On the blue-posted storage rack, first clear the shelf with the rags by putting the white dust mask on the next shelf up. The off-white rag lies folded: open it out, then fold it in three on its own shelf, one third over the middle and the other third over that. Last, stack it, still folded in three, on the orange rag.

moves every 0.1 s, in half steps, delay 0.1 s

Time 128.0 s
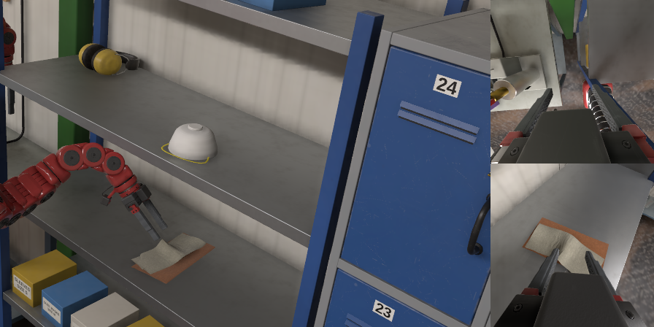C525 R475743640564575483476499403053e392707625 L331705739500600500577500437080e300644700

R526528515500544497500
R518546508502536499500
R510562499
R505566496
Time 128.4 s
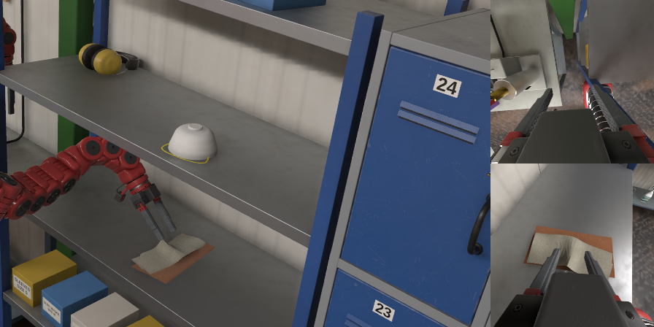C525 R479747644559574468453500412050e404701630 L331705739500600500577500437080e300644700

R499562496
R500548497503502500510
R499530496
R497516497500500500520
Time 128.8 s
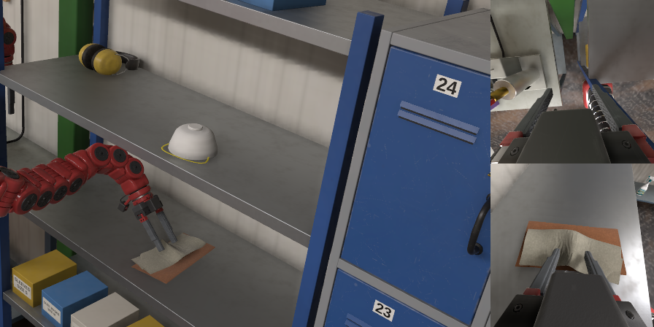C525 R480757644558574465448500415050e407702630 L331705738500600500577500437080e300644700

hold
R499502498500498500529
hold
hold
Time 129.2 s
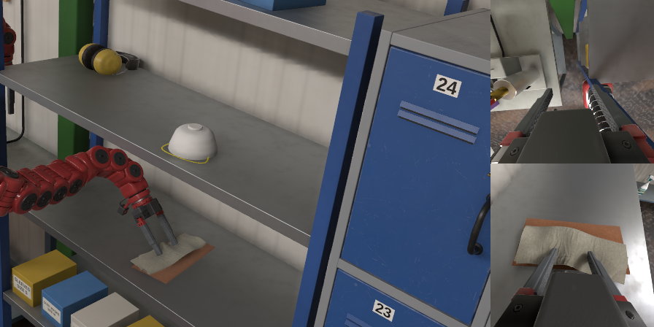C525 R479758644558574465448500415068e407703631 L330705738500600500577500437080e300644700

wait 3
R500500497
R499492496
R499478496
R499454496
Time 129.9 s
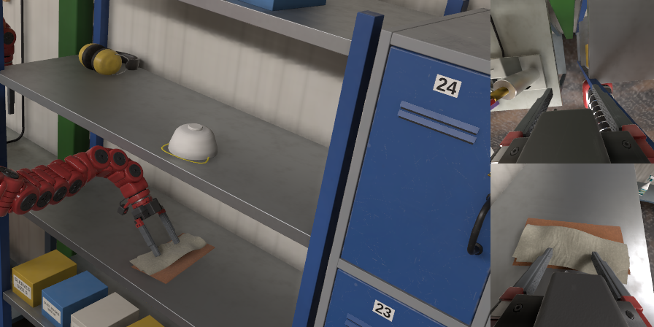C525 R479758644558574465448500414079e407703630 L331705738500600500577500437080e300644700

R496430498500498500497e500466503 L499496496
R475426505501492502500e473480502
R451434513501482502494e442496500
R416442522501470504500
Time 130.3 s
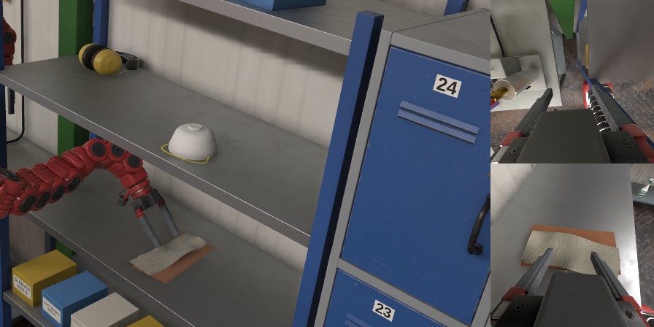C525 R478749644558574467450501413073e405700630 L331705738500600500577500437080e300644700

R393446523501462504497
R392448522501462504500
R405458515501468504500
R434474506498478504500
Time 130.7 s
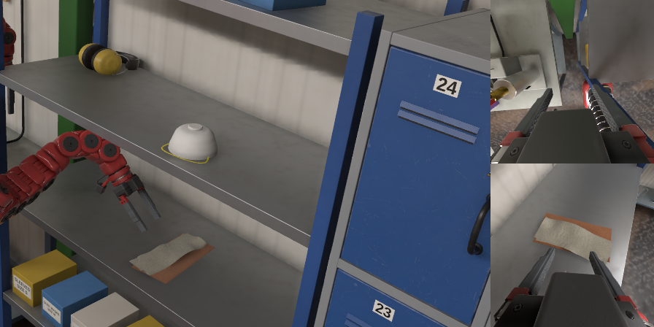C525 R464741649562576480467501406070e388703631 L330705738500600500577500437080e300644700

hold
hold
hold
hold
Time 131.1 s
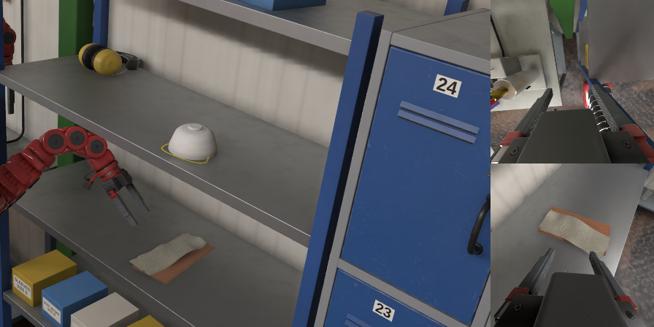C525 R458739649562577484474500403070e379702631 L331705738500600500577500437080e300644700

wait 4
R499498498
hold
hold
R525506492500498500486
R552514484500496500464
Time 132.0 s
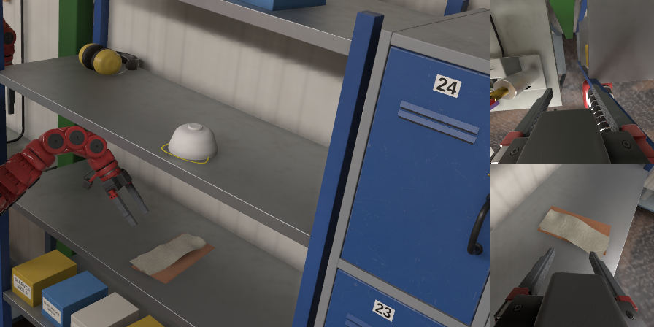C525 R458739650562577483474500403070e379702631 L330705738500600500577500437080e300644700

R591526474500494500500
R618534465502490499460
R636538462502488499461
R641540461502488499465
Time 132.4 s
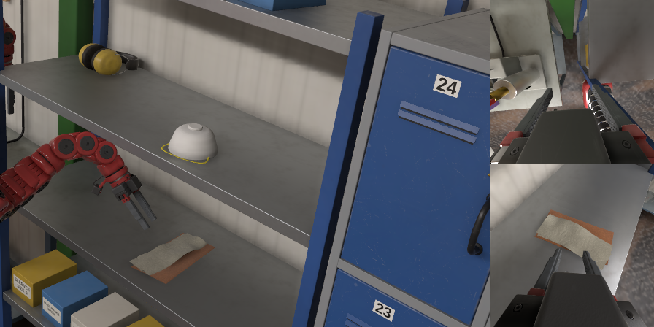C525 R468742647562576484476499403035e388704628 L330705738500600500577500437080e300644700

R628546464502488499500
R607550471
R575556477503494500500
R546554487
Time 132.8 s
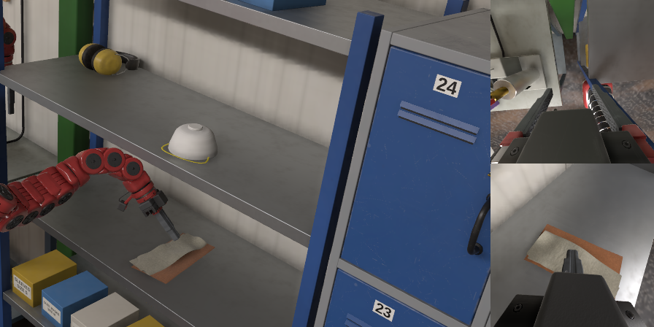C525 R487749642564576487482499402000e404706621 L331705738500600500577500437080e300644700

R523546490
R509532495
R502500499
R491470502
